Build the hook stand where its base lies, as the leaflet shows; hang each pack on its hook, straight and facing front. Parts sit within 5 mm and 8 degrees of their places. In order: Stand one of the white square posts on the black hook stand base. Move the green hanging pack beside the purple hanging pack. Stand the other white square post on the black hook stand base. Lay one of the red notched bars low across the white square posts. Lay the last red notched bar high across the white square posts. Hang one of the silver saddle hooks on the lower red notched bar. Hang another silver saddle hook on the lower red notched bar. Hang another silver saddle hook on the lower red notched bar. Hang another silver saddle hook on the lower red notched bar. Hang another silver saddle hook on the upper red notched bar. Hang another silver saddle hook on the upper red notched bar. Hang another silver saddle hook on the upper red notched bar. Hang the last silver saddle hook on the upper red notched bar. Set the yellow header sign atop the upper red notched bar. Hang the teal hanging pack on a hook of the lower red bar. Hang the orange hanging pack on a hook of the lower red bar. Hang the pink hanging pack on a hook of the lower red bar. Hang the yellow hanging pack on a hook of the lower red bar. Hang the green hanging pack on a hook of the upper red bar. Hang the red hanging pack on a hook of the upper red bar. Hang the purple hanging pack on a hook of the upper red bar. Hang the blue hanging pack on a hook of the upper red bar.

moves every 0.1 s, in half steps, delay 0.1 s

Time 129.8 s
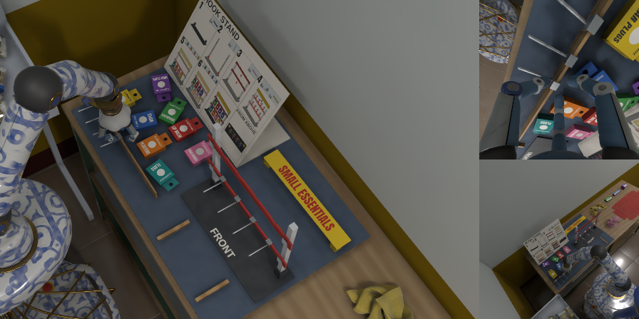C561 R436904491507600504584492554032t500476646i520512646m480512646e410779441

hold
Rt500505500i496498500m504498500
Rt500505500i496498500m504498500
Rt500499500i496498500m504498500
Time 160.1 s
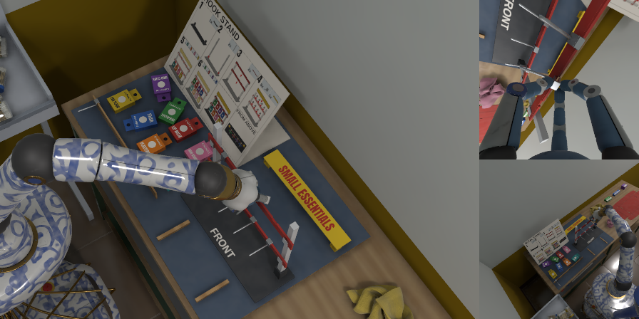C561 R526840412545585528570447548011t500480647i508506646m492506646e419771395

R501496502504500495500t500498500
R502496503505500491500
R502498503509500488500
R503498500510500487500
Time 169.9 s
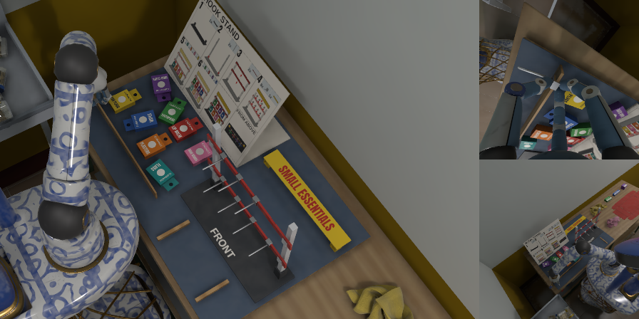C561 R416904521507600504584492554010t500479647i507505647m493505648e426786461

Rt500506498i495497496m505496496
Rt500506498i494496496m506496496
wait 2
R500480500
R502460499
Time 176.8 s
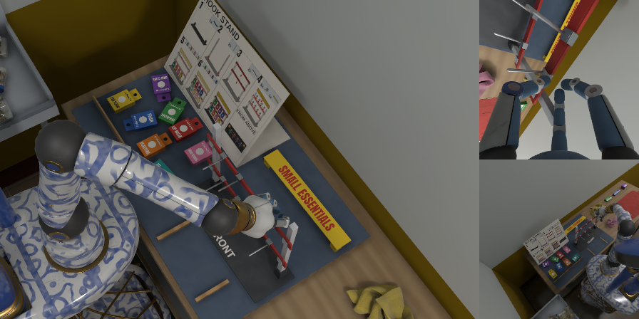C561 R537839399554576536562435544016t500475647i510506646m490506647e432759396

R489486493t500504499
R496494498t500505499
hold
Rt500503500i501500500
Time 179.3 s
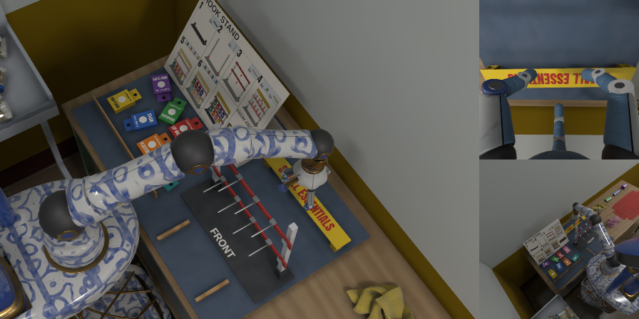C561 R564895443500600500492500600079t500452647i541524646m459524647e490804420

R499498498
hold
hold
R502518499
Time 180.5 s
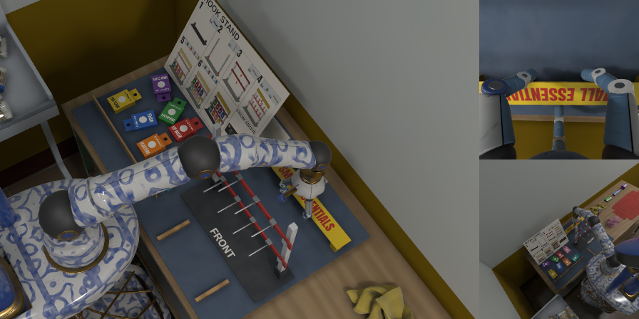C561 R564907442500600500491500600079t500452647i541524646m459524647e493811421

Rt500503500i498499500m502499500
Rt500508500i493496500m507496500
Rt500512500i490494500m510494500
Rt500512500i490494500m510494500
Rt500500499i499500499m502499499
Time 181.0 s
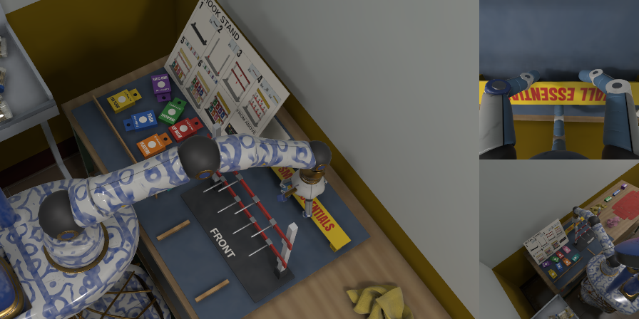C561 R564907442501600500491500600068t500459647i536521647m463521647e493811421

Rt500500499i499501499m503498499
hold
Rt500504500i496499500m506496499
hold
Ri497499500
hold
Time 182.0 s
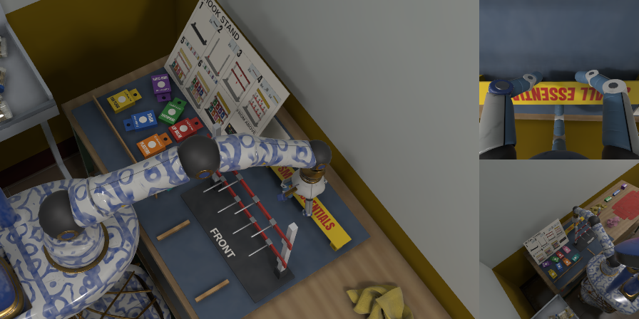C561 R565905442501600500491500600064t500461647i534518646m463522647e492810421

R506412498505502484500
R514400495508506471500
R518390494510508461500
R523378490510510451500
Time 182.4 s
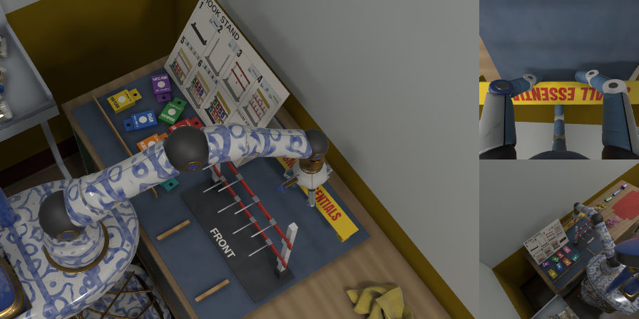C561 R566887442514599504494497600064t500461647i534518646m463522647e485795418

R527376486510512444500
R532378483509512440500
R532386475508510438500
R529392469508508438500
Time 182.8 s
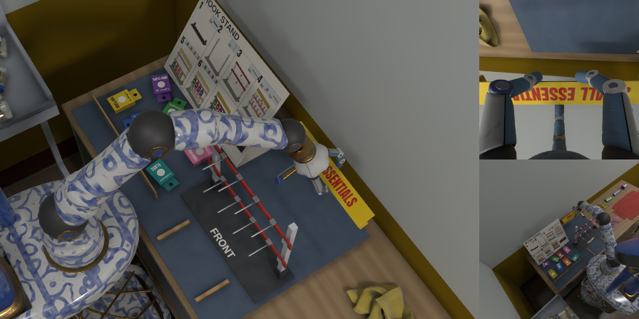C561 R573861439552585508499491600064t500461647i534518646m463522647e468777415

R527396463509504440500
R526404455512498440500
R523412444514494443500
R515422435518490451500
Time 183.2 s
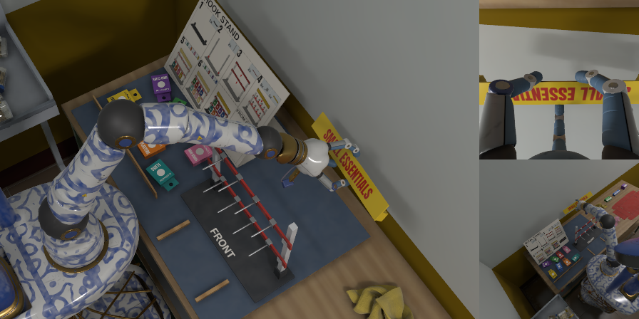C561 R580838432583554511496485599064t500461647i534518646m463522647e456768414

R508432433518484458500
R502446435520480467500
R498464446520478477500
R497482467514484489500i496501499m505495499
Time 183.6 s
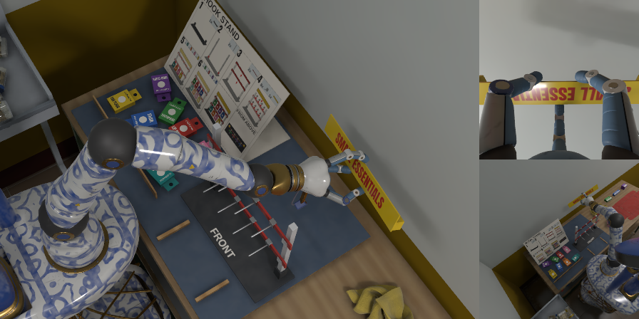C561 R582823418594524525481476595064t500461647i534518646m463522647e454766400

R499494488505494496500
hold
hold
hold
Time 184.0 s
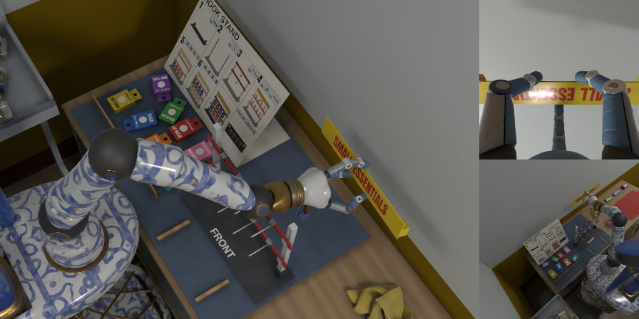C561 R582820414593518533473472592064t500461647i533518646m463521647e455766396

B497503500
B493509500
B489515500
B484521501
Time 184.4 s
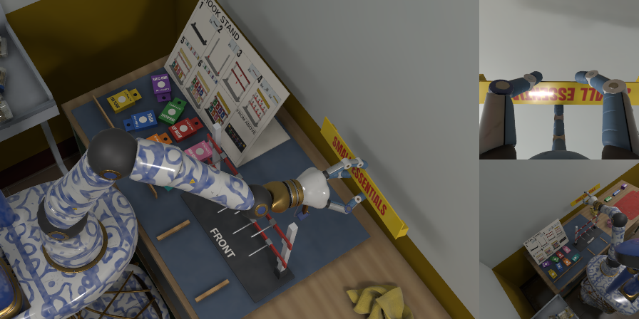C561 R580820415593518533473472592064t500461647i533518646m463521647e453766397

B480526501
B477530500
B474533500
B472536501
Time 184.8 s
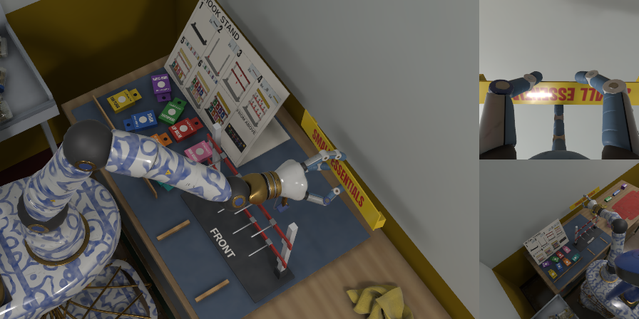C561 R567820420593518533473472592064t500461647i533518646m463521647e440766402

B471537501
B471537500
Rt500503499i498501500m506497499 B472537500
B473535501
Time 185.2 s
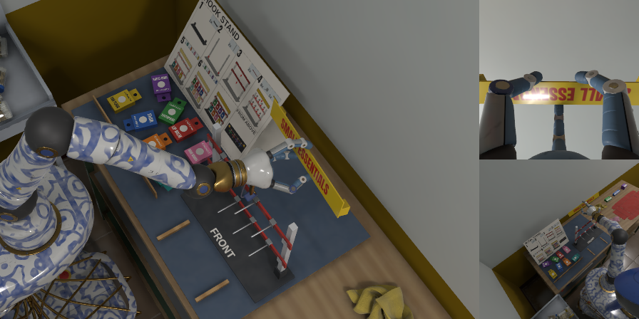C561 R549820426593518533473472592064t500461647i533518646m463521647e422766408

B475532501
B478528500
B482523500
B487517500
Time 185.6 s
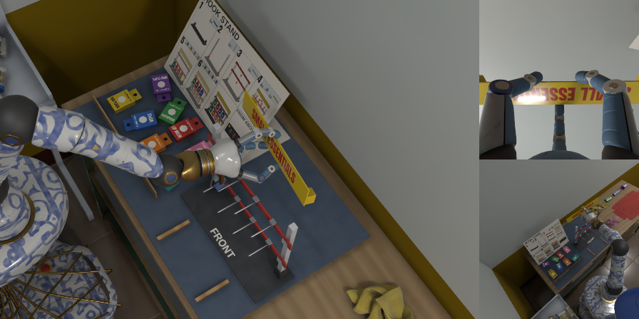C561 R532820432593518533473472592064t500462646i534518646m463522647e405766414

B492511500
B496505500
hold
hold
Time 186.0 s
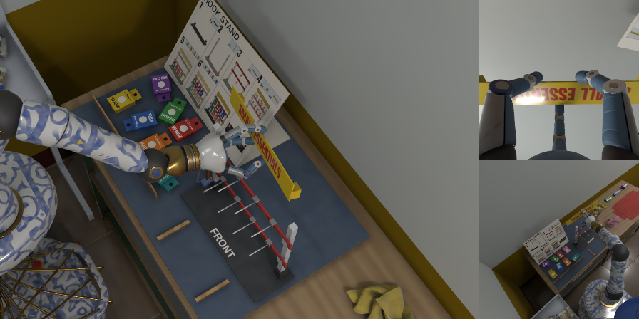C561 R526820435593518533473472592064t500462646i534518646m463522647e399766416

hold
hold
hold
R492498476509492498500
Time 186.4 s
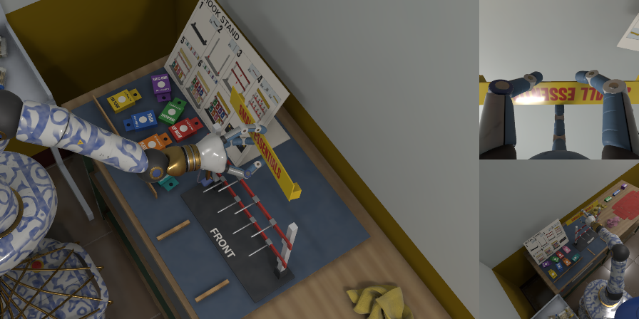C561 R526820435593518533473472592064t500462646i534518646m463522647e399766416

R484498454519484495500
R478504439528478493500
R480512442529476492500
R482518451526478495500
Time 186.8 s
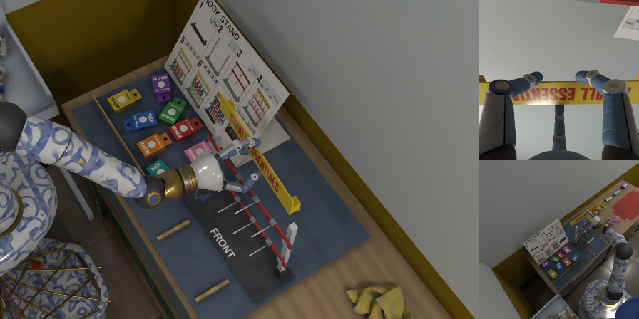C561 R522820426589509545461460583064t500462646i534518646m463522647e401767411

R486522460523484497500
R490516475516490498500
R496508488
R499502498502498499500
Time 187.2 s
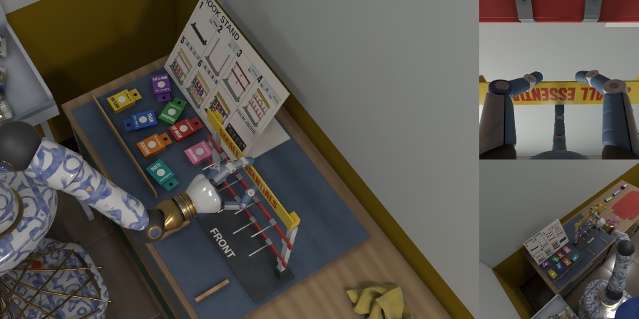C561 R520824419584500555452450573064t500462646i534518646m463522647e407772403

hold
R500498500
hold
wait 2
R503508500502500499500
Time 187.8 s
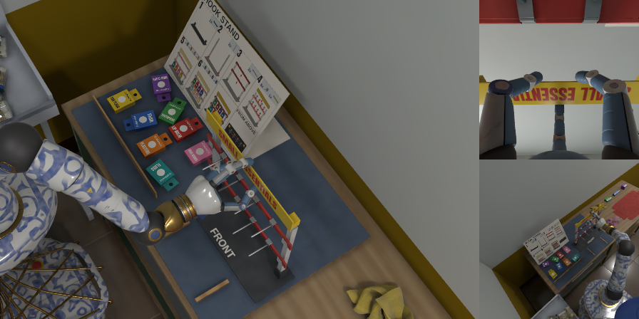C561 R520824419583500555452450572064t500462646i534518646m463522647e408773402

R507516499
R507518499502500499500t500502500i496501500m506495499
R504516499502500499500
R503514500
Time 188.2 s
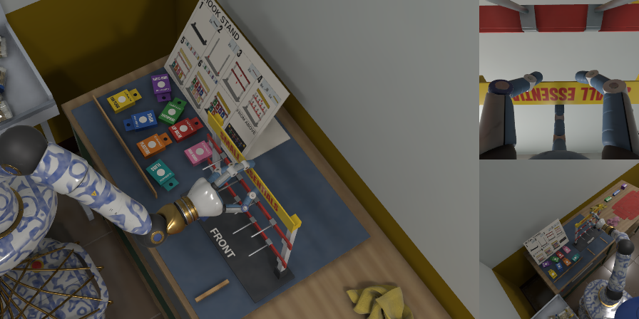C561 R521827419583498555451450572064t500462646i534518646m463522647e410774402

R501516502
R501518502
R500522500
R500522500
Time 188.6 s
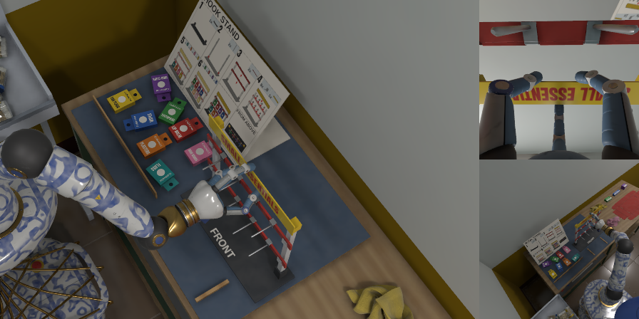C561 R521830419583498555451450571064t500461647i533518646m463521647e412776401

R500520500
R501510502
hold
R500500500
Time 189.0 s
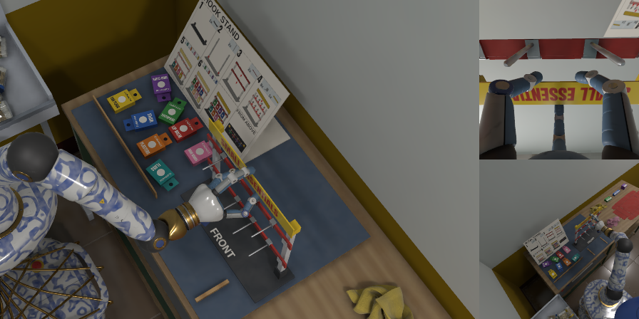C561 R521834419583498555451450572064t500462647i533518646m463522647e414778400

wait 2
Rt500501500i499500500m503498500
Rt500499500i499500500m500500501
Ri501501500m499500500
R500500500t500498500i502501500m499501500
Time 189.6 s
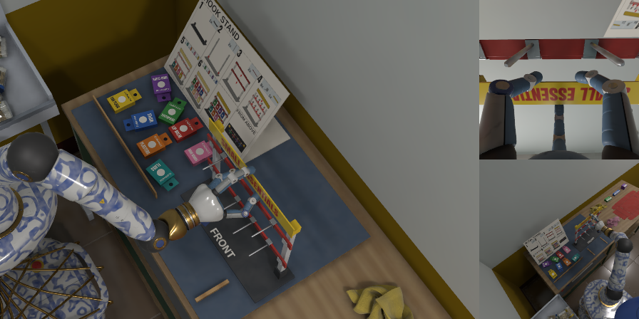C561 R521834419583498555451450572065t500461647i533518647m462522648e414778400

Rt500498500i503502500m498501499
Rt500497500i503502500
Rt500491500i508505500m494503499
Ri507505500m495502500
Rm498501500
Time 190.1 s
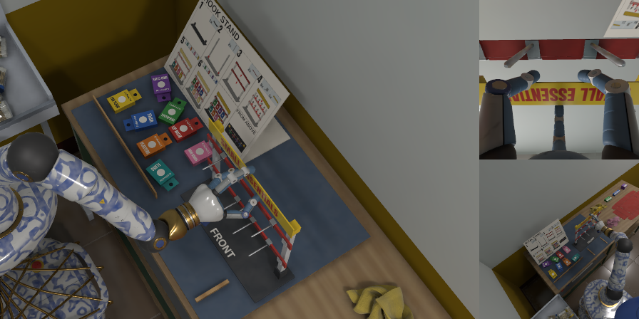C561 R521834419583498555451450572076t500455647i539521647m458524647e414778400

hold
hold
hold
R484500489
R466500479
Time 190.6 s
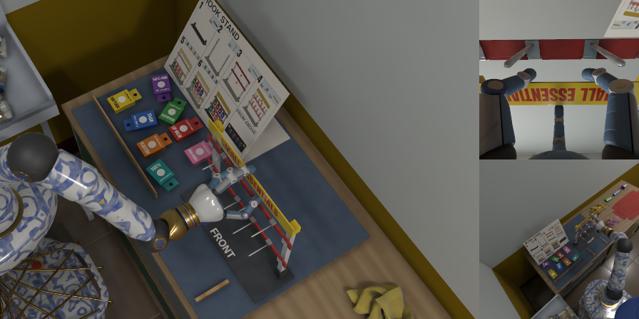C561 R521834419583498555451450571082t500451647i542524646m457525647e414778400

R455500472
R452502471497500500500t500497500i503502500m498501500
R443512476490496500500t500496500i504502500m497502500
R432522484481494502500i503502500
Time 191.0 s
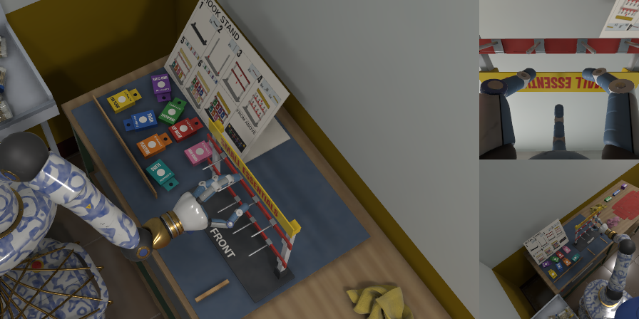C561 R511835413583499555451451572085t500450647i543525647m456525647e410775399

R423538499467492510500
R419552520455492514500
R422564540446492519500
R429570555440494524500
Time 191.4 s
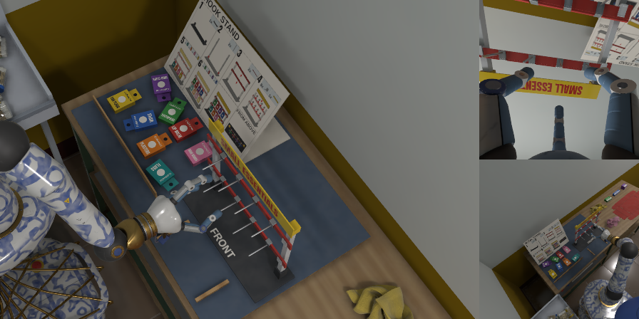C561 R495845414580519557451467581089t500447647i545526647m454527647e402770401

R437572569442498527500
R443574580447502529500
R451574584452506532500
R455572586459510535500
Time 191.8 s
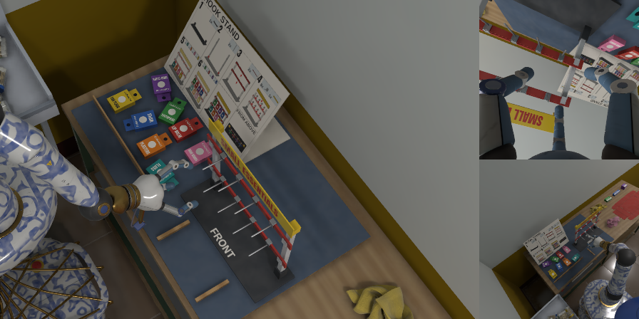C561 R482861429573555542455493589090t500447647i545526647m454527647e390763412

R460570589465514540500
R464572591472518545500
R468574593475520550500
R471574593479520552500
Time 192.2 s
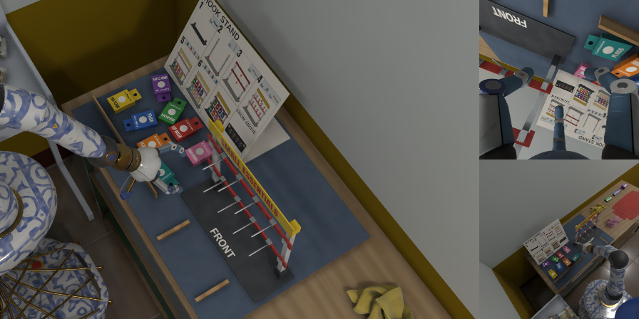C561 R474877447556581519465502594090t500447647i545526646m454527647e389762423

R480570584485518549500
R484566571491514547500
R489562554494510541500e580552521
R494556538495506529500
